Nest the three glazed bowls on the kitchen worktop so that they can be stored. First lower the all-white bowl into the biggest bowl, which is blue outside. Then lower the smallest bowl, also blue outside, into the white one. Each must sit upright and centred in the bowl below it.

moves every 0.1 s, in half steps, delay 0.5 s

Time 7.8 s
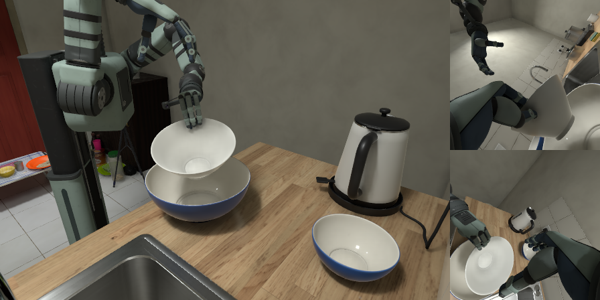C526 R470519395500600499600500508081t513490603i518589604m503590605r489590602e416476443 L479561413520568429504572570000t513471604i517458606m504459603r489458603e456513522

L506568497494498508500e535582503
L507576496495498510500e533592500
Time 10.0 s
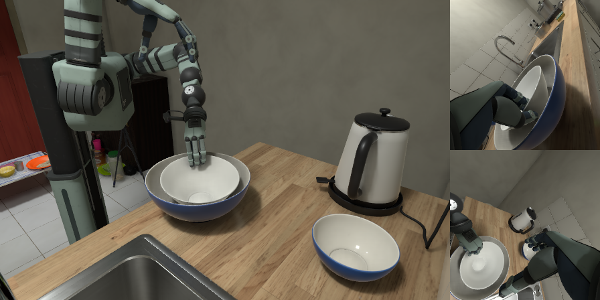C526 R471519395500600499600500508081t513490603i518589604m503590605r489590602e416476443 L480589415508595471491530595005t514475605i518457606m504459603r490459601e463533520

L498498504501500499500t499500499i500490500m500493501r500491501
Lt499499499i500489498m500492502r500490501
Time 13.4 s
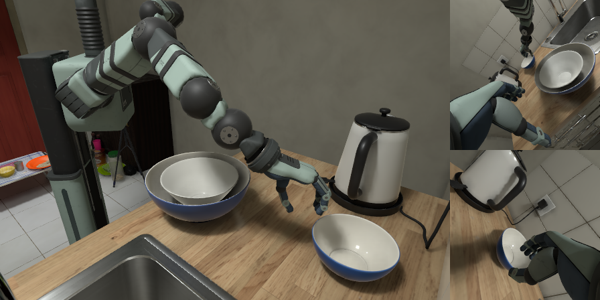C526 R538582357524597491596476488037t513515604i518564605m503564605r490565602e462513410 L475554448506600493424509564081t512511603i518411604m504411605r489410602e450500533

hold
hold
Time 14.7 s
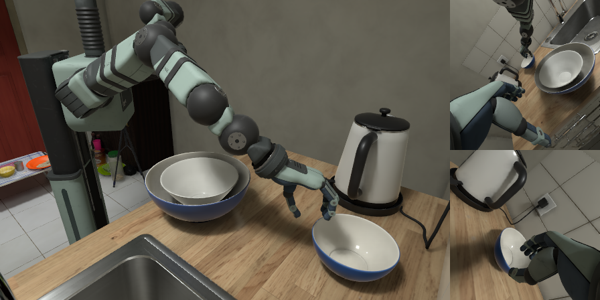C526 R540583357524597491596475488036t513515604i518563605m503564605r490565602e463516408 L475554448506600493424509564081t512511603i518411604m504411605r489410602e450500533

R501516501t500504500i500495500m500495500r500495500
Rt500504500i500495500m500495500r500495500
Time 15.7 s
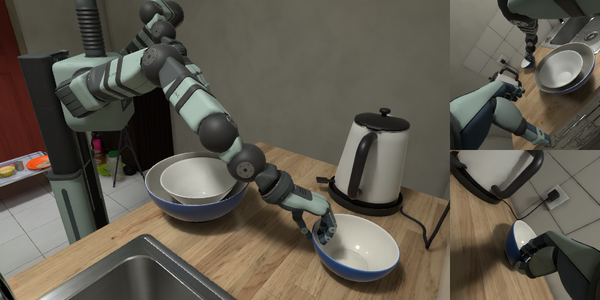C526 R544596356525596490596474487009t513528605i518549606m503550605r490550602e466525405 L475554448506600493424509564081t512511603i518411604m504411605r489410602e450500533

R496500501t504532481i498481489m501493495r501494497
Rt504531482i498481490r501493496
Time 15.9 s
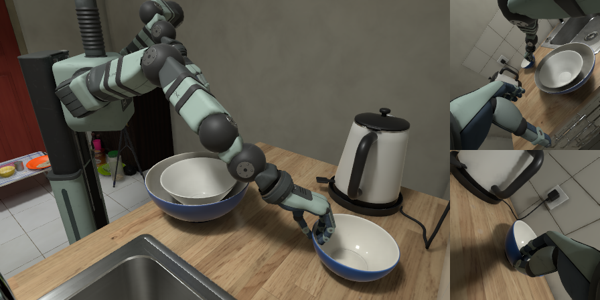C526 R544596356525596490596474487003t513530605i518546606m503546605r490545603e466525405 L475554448506600493424509564081t512511603i518411604m504411605r489410602e450500533

Rt503531483i496480490
R497496503m500494498
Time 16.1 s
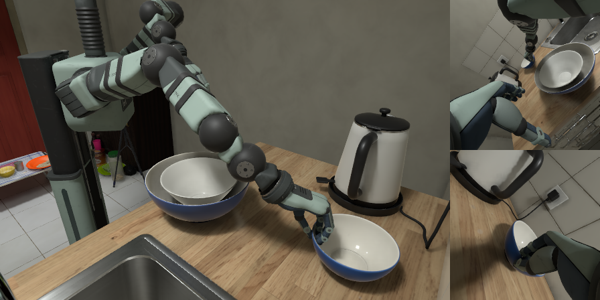C526 R544596356525596490596474487001t513531605i518545606m503543605r489543603e466525405 L475554448506600493424509564081t512511603i518411604m504411605r489410602e450500533

R496488501500498500500i498479489r502494497
R496478501
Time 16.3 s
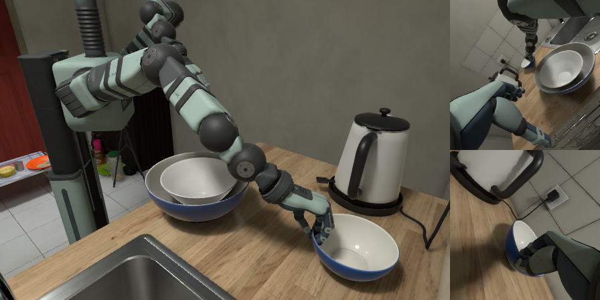C526 R544596356525596490596474487000t513532604i518543606m503542604r489542603e466525405 L475554448506600493424509564081t512511603i518411604m504411605r489410602e450500533

R496458504500498500500
R493436507499496499500
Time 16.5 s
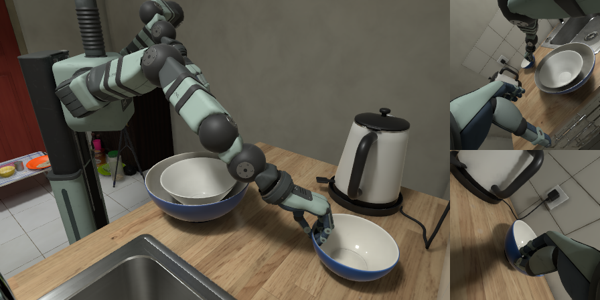C526 R544596356525596490596474487000t514533604i518544605m504541603r489542603e466525405 L475554448506600493424509564081t512511603i518411604m504411605r489410602e450500533

R488414508499494499500 L496498504500500500500
R488398508500492497500t501529484i498477489m499493496e482460500
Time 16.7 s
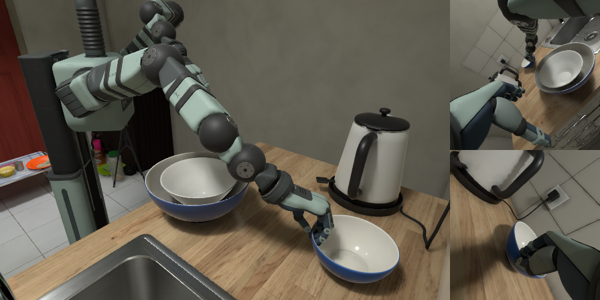C526 R544596356525596490596474487000t514533604i518544606m505541603r488540602e466525405 L475554448506600493424509564081t512511603i518411604m504411605r489410602e450500533

R490388509500492497500
R484390512499490499500
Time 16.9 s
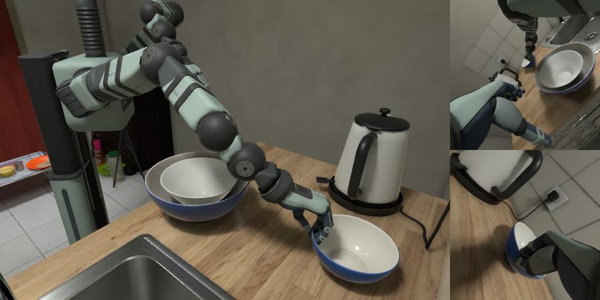C526 R544594356524597491596475488000t514533604i518544606m505541604r489540602e465524405 L475554448506600493424509564081t512511603i518411604m504411605r489410602e450500533

R469396517499488499500
R452406525500486497500
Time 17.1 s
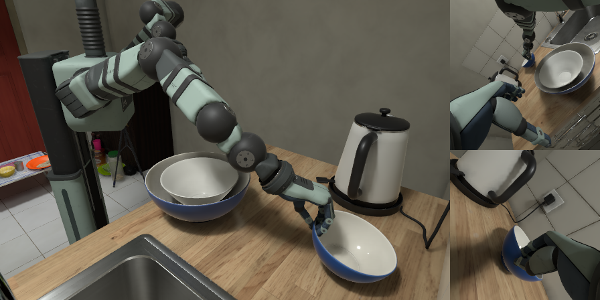C526 R543589356525596491596474489000t515534604i518545606m505541604r489540602e464521406 L475554448506600493424509564081t512511603i518411604m504411605r489410602e450500533

R432428535500484497500
R416450544499480499500
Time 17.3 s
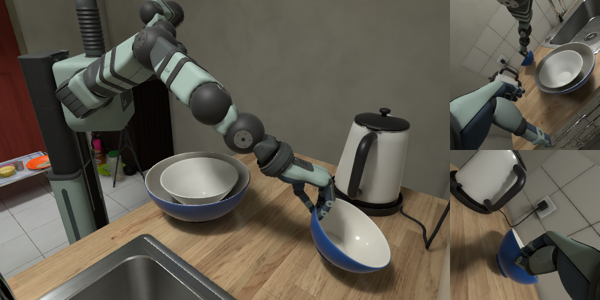C526 R542578357525596492596474492000t515534604i518545606m504541604r489540602e462516406 L475554448506600493424509564081t512511603i518411604m504411605r489410602e450500533

R406472548500480500500
R403488550500480500500t500530484i498477488m501494496
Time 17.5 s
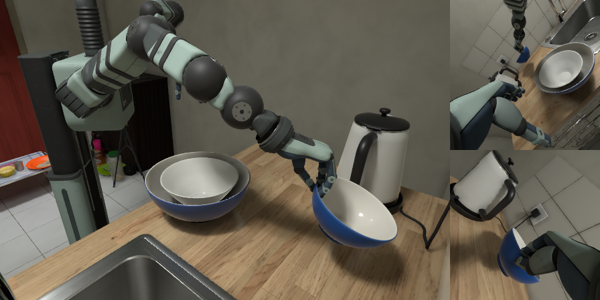C526 R541567358526596492596474495000t515534604i517545606m503541604r489540602e459510406 L475554448506600493424509564081t512511603i518411604m504411605r489410602e450500533

R401498552500480500500e457460520
R401498552501480499500e450462513
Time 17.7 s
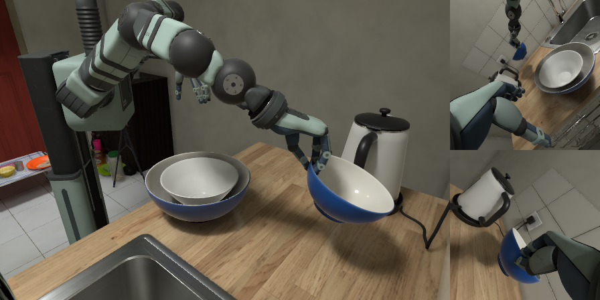C526 R536557360527596494596473500000t515533604i517545606m503541604r489540602e455504407 L475554448506600493424509564081t512511603i518411604m504411605r489410602e450500533

R400498550501480499500e439460507
R400498550500480500500t499530483e443464508
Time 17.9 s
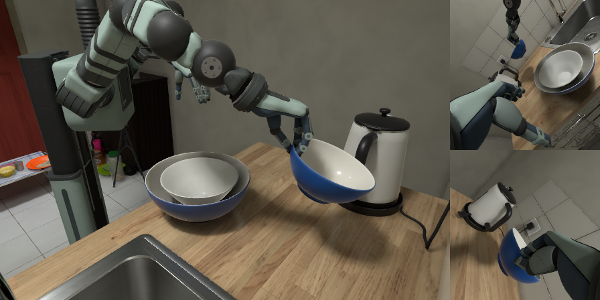C526 R530553363527596495596473505000t515533604i517545606m503541604r489540602e451498411 L475554448506600493424509564081t512511603i518411604m504411605r489410602e450500533

R400500553500480500500e448472512
R401504552500480500500e440474508
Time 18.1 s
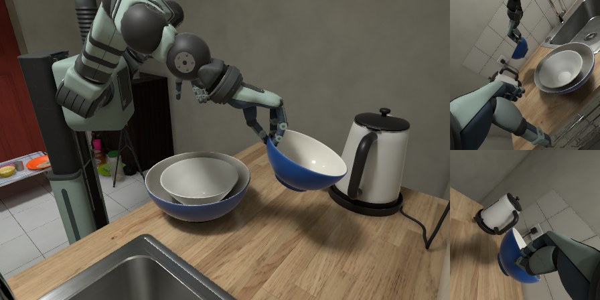C526 R518551369527596497595473514000t515533604i517545606m502541604r489540602e447493414 L475554448506600493424509564081t512511603i518411604m504411605r489410602e450500533

R405512551500480500500e443478503
R410520546500482500500
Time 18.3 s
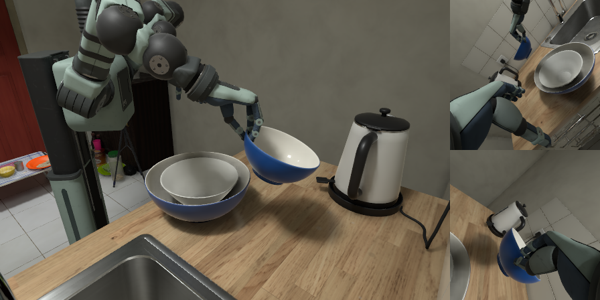C526 R508551374528596499594473520000t515533604i518545606m502540604r489540602e441489416 L475554448506600493424509564081t512511603i518411604m504411605r489410602e450500533

R426528537500486500500t498529484
R443532530500490500500
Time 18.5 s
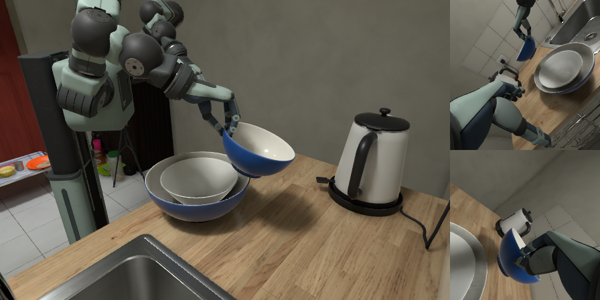C526 R500551378528596501593473525000t515533604i518545606m502540604r489540602e434484418 L475554448506600493424509564081t512511603i518411604m504411605r489410602e450500533

R462526521501494501500
R477514513
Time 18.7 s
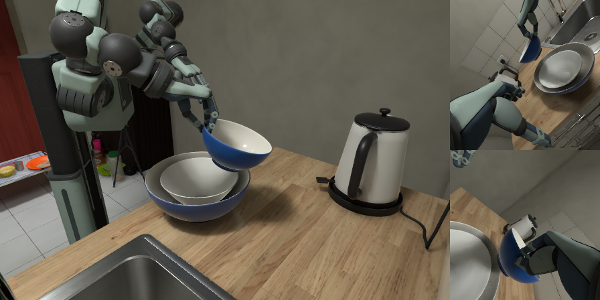C526 R487552384528596503590473533000t515533604i518545606m502540604r489540602e428481419 L475554448506600493424509564081t512511603i518411604m504411605r489410602e450501533

R488504508500498500500
hold
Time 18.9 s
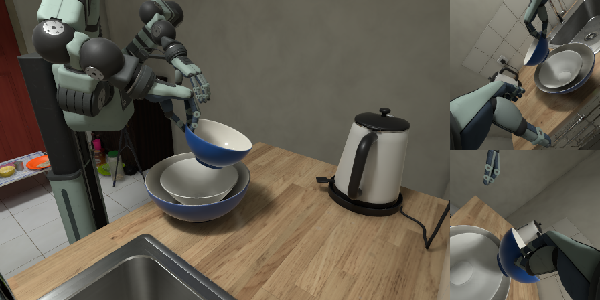C526 R478554389528596505588473539000t514533604i518545606m502541604r489540602e423479420 L475554448506600493424509564081t512511603i518411604m504411605r489410602e450500533

hold
hold
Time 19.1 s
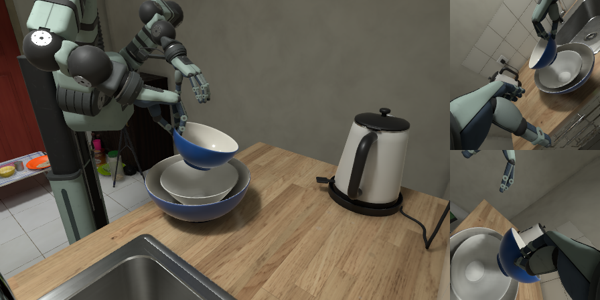C526 R473556391528596505587473542000t514533604i518545606m502541604r489540602e422479420 L475554448506600493424509564081t512511603i518411604m504411605r489410602e450500533

R494506503500500497500t497529484m502493495
R494520503
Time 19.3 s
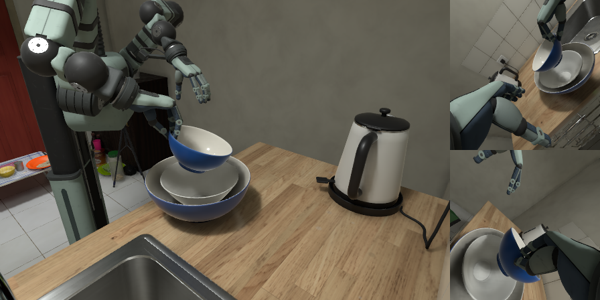C526 R469559393527596506586473543000t514533604i518545606m502541604r489541602e422479419 L475554448506600493424509564081t512511603i518411604m504411605r489410602e450500533

R493542504502500496500
R491564505503502497500
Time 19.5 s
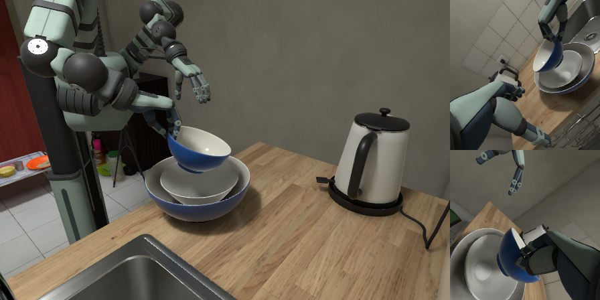C526 R469560394527596506586473544000t514533604i518545606m502541604r489541602e422479419 L475554448506600493424509564081t512511603i518411604m504411605r489410602e450500533

R490582507504502496500
R490588507503500494500
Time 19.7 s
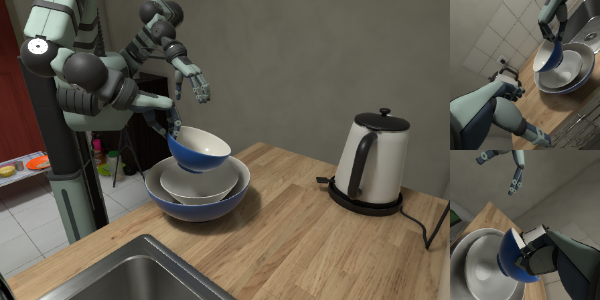C526 R469560394527596506586473544000t514533604i518545606m502541604r489541602e422479419 L475554448506600493424509564081t512511603i518411604m504411605r489410602e450500533

R491570502502500496500
R493546498
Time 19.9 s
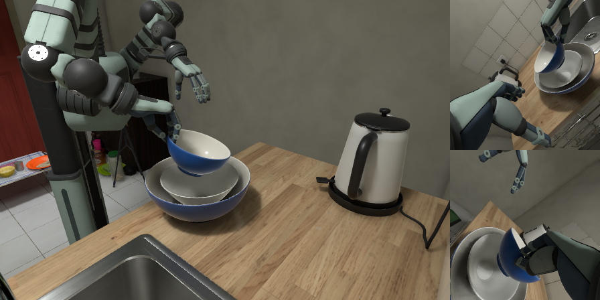C526 R468562394527596506586473544000t514533604i518545606m502541604r489541602e422480417 L475554448506600493424509564081t512511603i518411604m504411605r489410602e450500533

R497526497498500504500
R497520494495502513500
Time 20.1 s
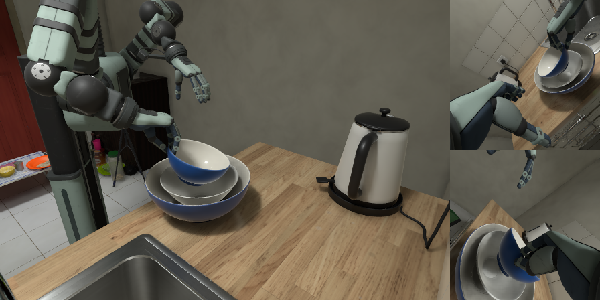C526 R468571394528596508586471542000t514533604i518545606m502541604r489541603e424482412 L475554448506600493424509564081t512511603i518411604m504411605r489410602e450500533

R497516494495502515500
R497516494495500515500t499522489i498483492m502494496r501495498
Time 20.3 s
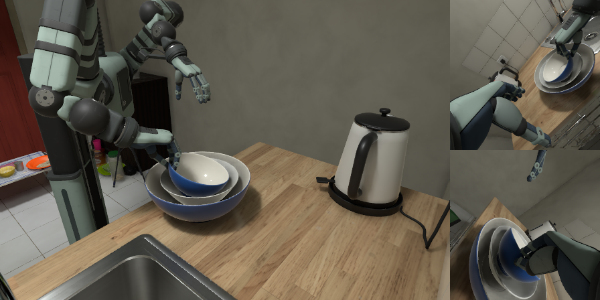C526 R467579395530595509585469542000t514533604i518545606m502541604r489541603e427487403 L475554448506600493424509564081t512511603i518411604m504411605r489410602e450500533

R497512494495500513500t499508497i499494498m501498499r500498499
R497506497497500508500t500501500i500501500m500501500r500501500
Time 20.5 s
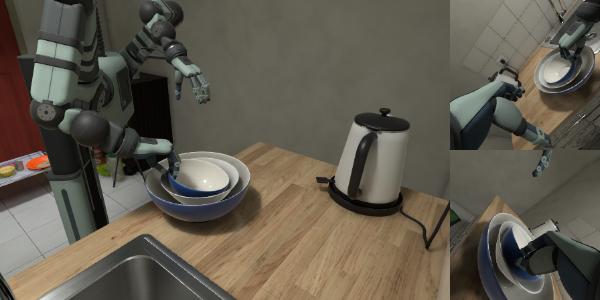C526 R467585394530595509585469542000t513533604i518544606m502541604r489541603e428490398 L475554448506600493424509564081t512511603i518411604m504411605r489410602e450500533

R499502499t500501499i500502500e515504508
R501500501t500500499i500502500m499502500r500502500
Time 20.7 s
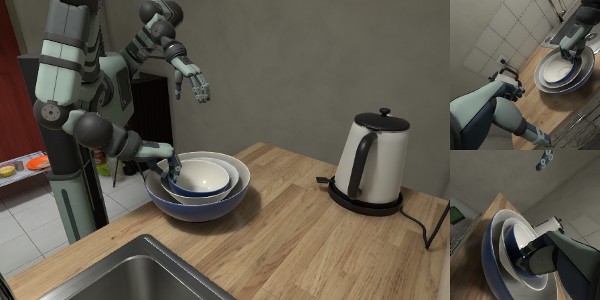C526 R467587393525597507587475542000t513533604i518544606m502541603r489541603e430491399 L475554448506600493424509564081t512511603i518411604m504411605r489410602e450500533

R501500501i500502500
Rt500497500i500504500m499503500r500503500
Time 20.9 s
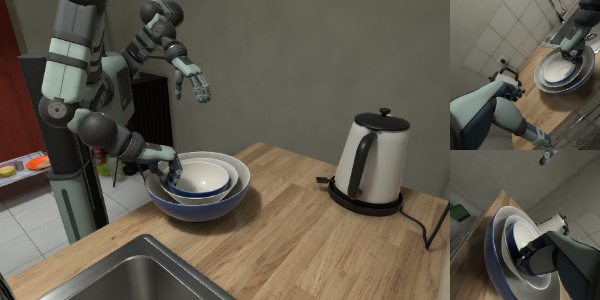C526 R467589393520598506588480543000t513532604i518543606m502540603r489541602e432491400 L475554448506600493424509564081t512511603i518411604m504411605r489410602e450500533

Rt499493501i500508500m499508501r501508500
Rt499492501i500506500m500508501r501508499
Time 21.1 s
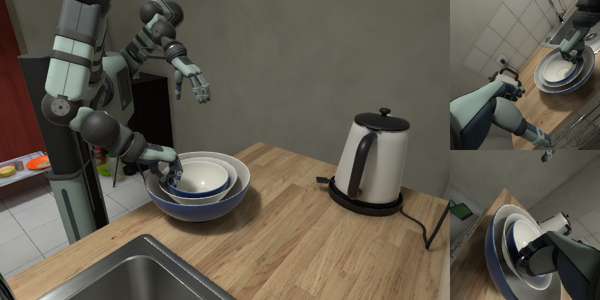C526 R467589392518598505588482543000t513531604i518544606m502541603r489541602e434491402 L475554448506600493424509564081t512511603i518411604m504411605r489410602e450500533

Rt498491501m501506501r500505500
Rt498492501m501503501r500504500
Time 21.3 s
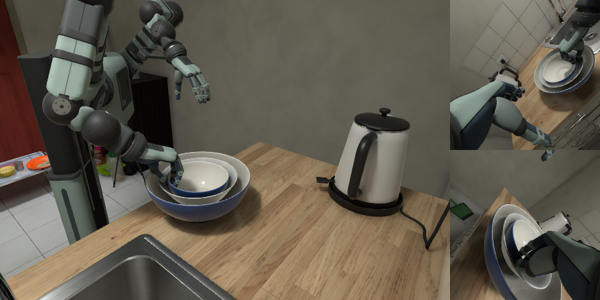C526 R467589392517598505589482543000t514531604i518545606m502542603r489543603e435491403 L475554448506600493424509564081t512511603i518411604m504411605r489410602e450500533

R496494501t498492501r500502500
R496488501i500499500m502501501
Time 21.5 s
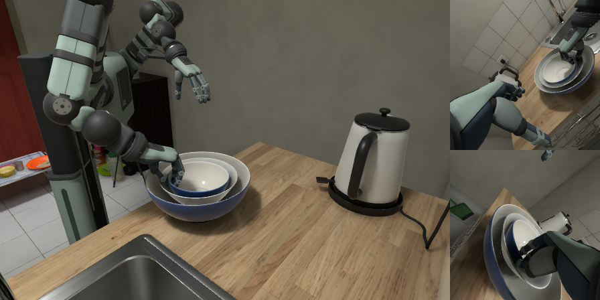C526 R467589392517598505589483543002t514531603i518547606m501544603r489544603e435491403 L475554448506600493424509564081t512511603i518411604m504411605r489410602e450501533

R494476503t500493501
R491462502t500492501i500502499m501502500r500502500
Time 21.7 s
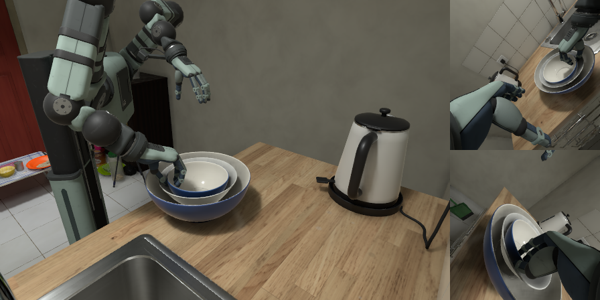C526 R468589392517598505589483543010t513529604i518552606m501550604r489550602e435491403 L475554448506600493424509564081t512511603i518411604m504411605r489410602e450501533

R486436502t501491501i500506500m500506500r500506500
R479414500500502500500t501494500i500509500m500509500r500509500
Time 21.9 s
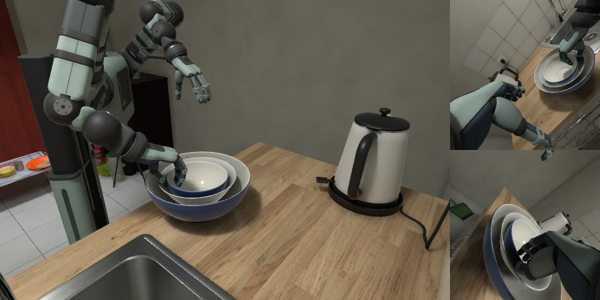C526 R468589392517598505589483543012t513527604i518553606m502551604r489551602e435491403 L475554448506600493424509564081t512511603i518411604m504411605r489410602e450500533

R463402498500506503500t501494500i500511500m500511500r500510500
R446402495500510506500t500494500i500511500m500511500r500511500
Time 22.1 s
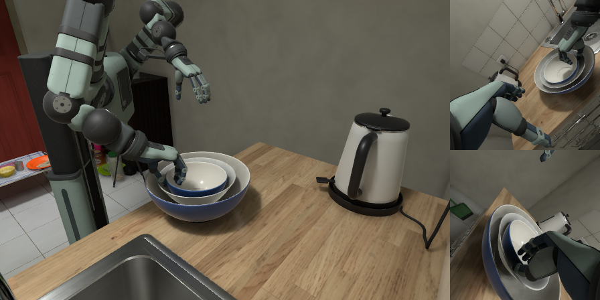C526 R468588392517598505589483543016t511524604i518552606m503552605r489552602e435490404 L475554448506600493424509564081t512511603i518411604m504411605r489410602e450500533

R438412494500510506500t500491500i500511500m500511500r500511500
R441422494500510506500t500490500i500511500m500511500r500511500e456480550
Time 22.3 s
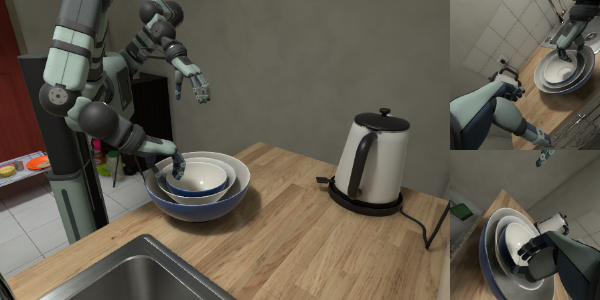C526 R467583392517598505589482543021t512519605i518553605m503553605r489553602e433488406 L475554448506600493424509564081t512511603i518411604m504411605r489410602e450500533

R455442495501508504500t500489500i500511500m500511500r500511500e480490537
R473464497500506503500t500488500i500511500m500511500r500511500e495498521
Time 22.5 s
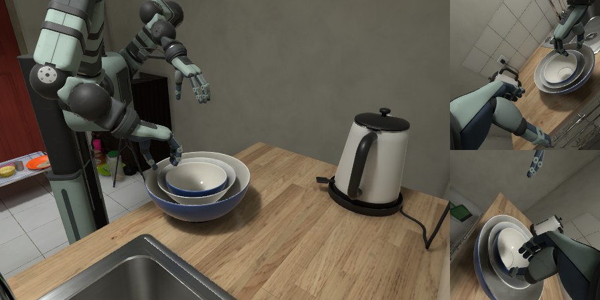C526 R465576392517598504589483542029t512515605i518557606m503557605r489558602e429484412 L475554448506600493424509564081t512511603i518411604m504411605r489410602e450500533

R486482499t500488499i500511500m500512500r500512500e500500508
Rt500490498i500511499m500512500
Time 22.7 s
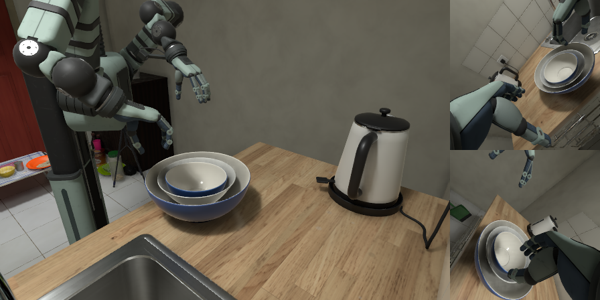C526 R460565391515599504591485539039t512512605i518564605m503564605r489564602e422479420 L475554448506600493424509564081t512511603i518411604m504411605r489410602e450500533

Rr500508500
hold
